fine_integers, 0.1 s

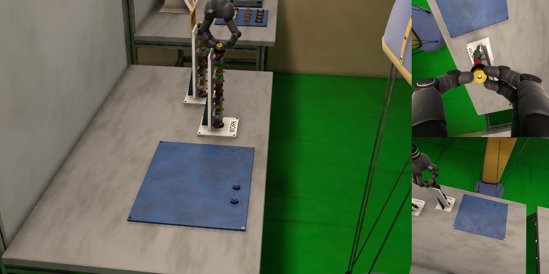R 641 -493 340, 0 0 -100, 89 -45 0, 18, tips 0 -24 158, 15 15 161, -15 18 161. Base. Camera 667 1321 1022, 1 -86 -51, -100 -1 0
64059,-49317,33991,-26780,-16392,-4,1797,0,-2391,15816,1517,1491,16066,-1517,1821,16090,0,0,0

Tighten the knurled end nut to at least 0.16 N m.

64072,-49301,34004,-26795,-16415,-17,320,0,-1805,15600,1517,1084,15785,-1517,1156,15769,-7,2,2
